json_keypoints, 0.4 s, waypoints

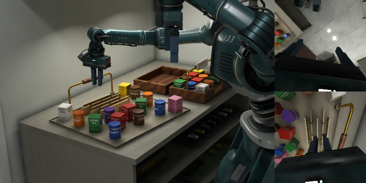R 570 -366 144, 4 -3 -100, 86 -51 5, 17. L 338 261 436, 0 -1 -100, 0 100 -1, 110. Base. Camera 505 1489 776, -5 -94 -35, -100 7 -3
{"right": {"points": [565.6, -362.2, 263.5, 553.9, -356.6, 142.7, 585.9, -375.9, 144.5]}, "left": {"points": [337.1, 261.3, 556.0, 337.5, 325.7, 435.6, 337.5, 195.7, 436.4]}, "base": [0.0, 0.0, 0.000]}

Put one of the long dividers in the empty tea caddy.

{"right": {"points": [580.7, -366.8, 223.7, 573.0, -359.1, 102.7, 599.3, -385.6, 105.1]}, "left": {"points": [334.9, 269.0, 555.9, 334.8, 333.9, 435.9, 334.8, 203.9, 435.9]}}
